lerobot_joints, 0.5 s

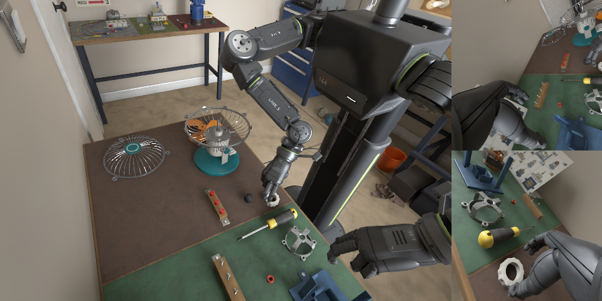R joints 87 0 -125 113 31 -69 112, 364 95 50, 0 0 -100, 91 42 0, 62, tips 12 2 105, 20 77 105, 5 76 105, -8 34 55, -18 33 50. L joints 122 93 -118 112 101 -59 -18, 442 386 252, 0 0 -100, -82 57 0, 66, tips 13 0 105, 20 -78 106, 5 -78 105, -8 -34 56, -18 -33 50. Torso joints 735. Base. Camera 740 428 651, -36 -64 -68, -89 44 6
{"right_j1.pos": 87.0, "right_j2.pos": 0.3, "right_j3.pos": -125.0, "right_j4.pos": 113.3, "right_j5.pos": 31.2, "right_j6.pos": -68.5, "right_j7.pos": 112.4, "right_grip.pos": 76, "right_thumb_x.pos": 12.0, "right_thumb_y.pos": 2.3, "right_thumb_z.pos": 104.8, "right_index_x.pos": 20.0, "right_index_y.pos": 76.6, "right_index_z.pos": 105.4, "right_middle_x.pos": 5.2, "right_middle_y.pos": 76.5, "right_middle_z.pos": 105.2, "right_ring_x.pos": -8.4, "right_ring_y.pos": 34.2, "right_ring_z.pos": 55.0, "right_little_x.pos": -17.9, "right_little_y.pos": 32.8, "right_little_z.pos": 49.8, "left_j1.pos": 122.2, "left_j2.pos": 93.4, "left_j3.pos": -118.1, "left_j4.pos": 112.3, "left_j5.pos": 100.8, "left_j6.pos": -58.9, "left_j7.pos": -18.4, "left_grip.pos": 82, "left_thumb_x.pos": 13.1, "left_thumb_y.pos": -0.1, "left_thumb_z.pos": 105.0, "left_index_x.pos": 19.7, "left_index_y.pos": -78.4, "left_index_z.pos": 105.8, "left_middle_x.pos": 5.3, "left_middle_y.pos": -78.4, "left_middle_z.pos": 105.3, "left_ring_x.pos": -8.1, "left_ring_y.pos": -34.1, "left_ring_z.pos": 55.7, "left_little_x.pos": -17.7, "left_little_y.pos": -32.7, "left_little_z.pos": 50.0, "t1.pos": 735.0, "forward.pos": 0.0, "left.pos": 0.0, "turn_left.pos": 0.0}

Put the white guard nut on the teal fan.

{"right_j1.pos": 78.4, "right_j2.pos": 2.1, "right_j3.pos": -124.1, "right_j4.pos": 108.8, "right_j5.pos": 25.2, "right_j6.pos": -69.6, "right_j7.pos": 108.3, "right_grip.pos": 53, "right_thumb_x.pos": 12.2, "right_thumb_y.pos": 12.4, "right_thumb_z.pos": 104.8, "right_index_x.pos": 20.0, "right_index_y.pos": 64.2, "right_index_z.pos": 105.4, "right_middle_x.pos": 5.2, "right_middle_y.pos": 65.0, "right_middle_z.pos": 105.2, "right_ring_x.pos": -8.4, "right_ring_y.pos": 34.4, "right_ring_z.pos": 54.8, "right_little_x.pos": -17.7, "right_little_y.pos": 32.9, "right_little_z.pos": 49.8, "left_j1.pos": 122.2, "left_j2.pos": 93.4, "left_j3.pos": -118.1, "left_j4.pos": 112.2, "left_j5.pos": 100.8, "left_j6.pos": -58.9, "left_j7.pos": -18.4, "left_grip.pos": 82, "left_thumb_x.pos": 13.0, "left_thumb_y.pos": -0.7, "left_thumb_z.pos": 105.0, "left_index_x.pos": 19.7, "left_index_y.pos": -78.0, "left_index_z.pos": 105.8, "left_middle_x.pos": 5.3, "left_middle_y.pos": -78.4, "left_middle_z.pos": 105.3, "left_ring_x.pos": -8.1, "left_ring_y.pos": -34.1, "left_ring_z.pos": 55.8, "left_little_x.pos": -17.6, "left_little_y.pos": -32.7, "left_little_z.pos": 50.0, "t1.pos": 735.1, "forward.pos": 0.1, "left.pos": 0.2, "turn_left.pos": 0.0}
